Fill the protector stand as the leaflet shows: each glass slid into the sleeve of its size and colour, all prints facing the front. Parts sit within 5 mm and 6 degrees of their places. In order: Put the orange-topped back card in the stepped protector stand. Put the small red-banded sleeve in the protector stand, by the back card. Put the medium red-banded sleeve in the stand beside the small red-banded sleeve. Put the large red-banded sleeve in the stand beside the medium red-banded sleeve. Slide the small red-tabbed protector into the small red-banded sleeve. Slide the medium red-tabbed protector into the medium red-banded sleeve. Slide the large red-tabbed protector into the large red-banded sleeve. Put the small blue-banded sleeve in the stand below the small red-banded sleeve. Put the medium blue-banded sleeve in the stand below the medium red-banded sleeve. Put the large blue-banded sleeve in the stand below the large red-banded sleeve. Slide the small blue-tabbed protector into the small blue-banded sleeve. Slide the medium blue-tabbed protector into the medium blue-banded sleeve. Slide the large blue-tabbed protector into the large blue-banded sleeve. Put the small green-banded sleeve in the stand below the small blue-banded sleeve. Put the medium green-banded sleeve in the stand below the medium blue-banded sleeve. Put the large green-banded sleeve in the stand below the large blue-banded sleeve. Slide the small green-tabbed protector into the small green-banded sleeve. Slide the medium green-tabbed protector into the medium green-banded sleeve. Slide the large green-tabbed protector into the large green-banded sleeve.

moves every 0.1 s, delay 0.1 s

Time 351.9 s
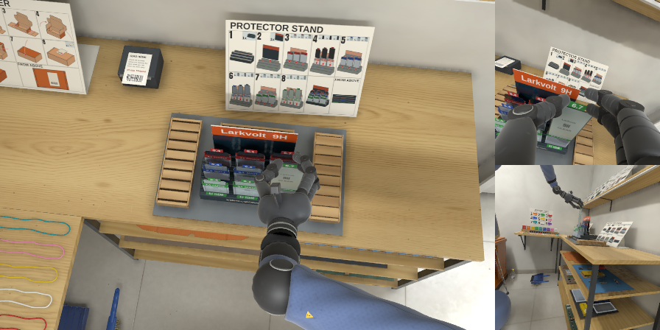C569 R522744344513542590597474498027t500475677i515522678m485526678e605671228

hold
R498499499t500502499i500499500m500497499
R497501499500500499500t500504499m500496499
R496504499500500498500t500505499i500498499m500495499
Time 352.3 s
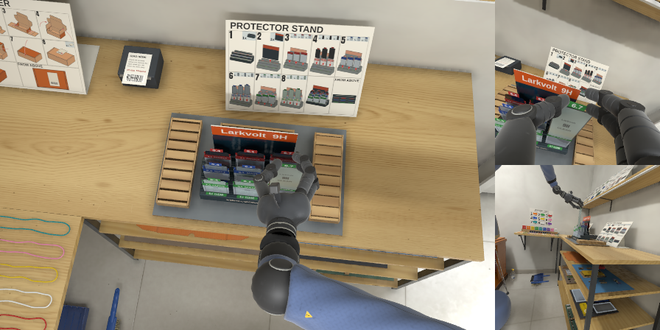C569 R521744344513542590597474498026t500475676i515522678m485526678e604671228

R496506499
R498506499
R500504501t500502499m500495499
R500501503i500501501m500496499
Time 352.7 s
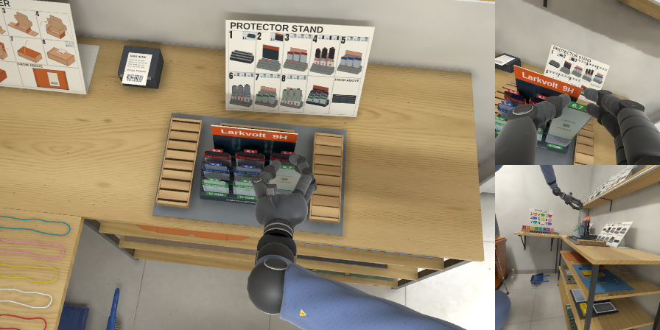C569 R521747344514542590596473498025t500476676i515520677m485527678e603672230

R500499506t500501500
R499499506
R499499505t500502500m500495499
R499499504m500496499
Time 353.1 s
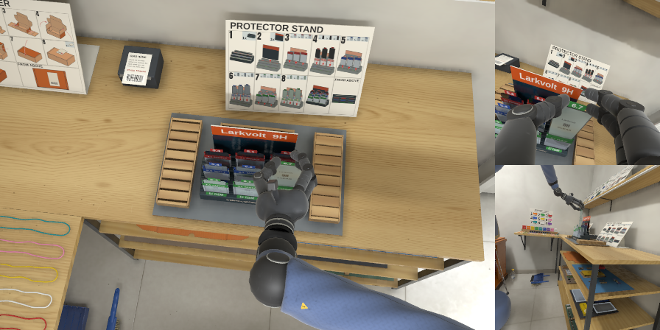C569 R521747347514542589596473498026t500475677i515522678m485526678e603673231

R500501502m500497499
R500504500t500502499i500501500
R499505498m500498499e499502502
R498504498t500501500m500498500e498501501
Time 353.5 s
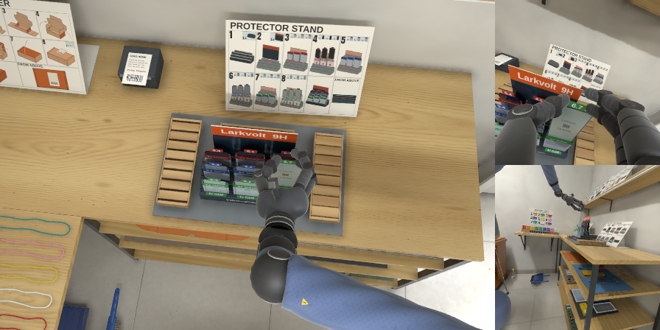C569 R522749348514542590596473498027t500475677i515522678m485526678e603674232

Re500502501
Rt500502499i500499499m500496499
Ri500499500m500497499
hold
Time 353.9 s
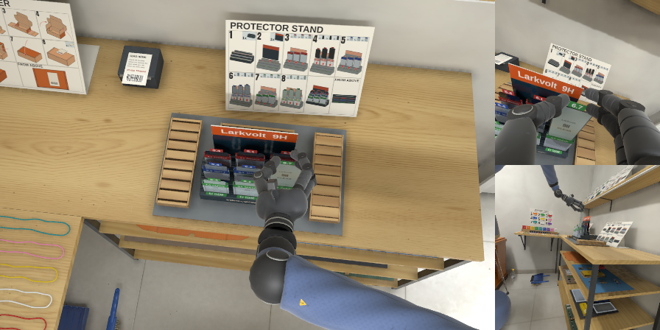C569 R521750348514542590596473498026t500475677i515522677m485526678e602674232

R499500498t500503499m500496499
R499504498i500499500
R499511497
R499522496
